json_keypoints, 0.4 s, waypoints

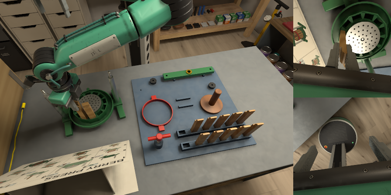R 402 -136 330, 0 0 -100, 0 -100 0, 110. L 694 71 160, 1 -1 -100, -99 -14 0, 13. Base. Camera 922 426 684, -53 -18 -83, -30 95 -2
{"right": {"points": [401.9, -136.2, 450.1, 401.6, -71.2, 330.1, 401.6, -201.2, 330.2]}, "left": {"points": [693.5, 71.9, 280.5, 677.7, 68.5, 160.4, 710.4, 73.2, 160.5]}, "base": [0.0, 0.0, 0.000]}

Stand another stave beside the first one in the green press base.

{"right": {"points": [401.8, -136.1, 450.1, 401.7, -71.2, 330.1, 401.6, -201.2, 330.1]}, "left": {"points": [692.8, 72.4, 260.1, 680.1, 69.5, 140.1, 706.8, 73.4, 140.2]}, "base": [0.1, -0.1, 0.000]}
